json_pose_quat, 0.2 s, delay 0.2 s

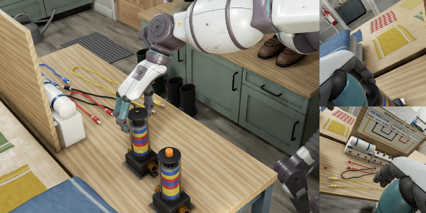R 450 -401 344, 0 0 -100, 99 -16 0, 119, tips 21 -14 152, 30 130 154, 6 130 155. L 817 -52 177, 0 -1 -100, -94 -35 0, 60, tips 21 -17 153, 30 -98 154, 5 -98 154. Camera 1127 786 859, -34 -74 -59, -89 45 -5
{"right": {"position": [0.450, -0.401, 0.344], "rotation": [0.003, 0.763, 0.647, 0.001], "gripper": 0.119, "thumb": [0.021, -0.014, 0.152], "index": [0.030, 0.130, 0.154], "middle": [0.006, 0.130, 0.155]}, "left": {"position": [0.817, -0.052, 0.177], "rotation": [0.004, 0.821, -0.572, 0.004], "gripper": 0.060, "thumb": [0.021, -0.017, 0.153], "index": [0.030, -0.098, 0.154], "middle": [0.005, -0.098, 0.154]}}

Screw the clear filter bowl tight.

{"right": {"rotation": [0.002, 0.763, 0.647, 0.000]}, "left": {"position": [0.819, -0.048, 0.176], "rotation": [-0.001, 0.984, -0.180, 0.000], "thumb": [0.022, -0.018, 0.153], "middle": [0.006, -0.097, 0.154]}}
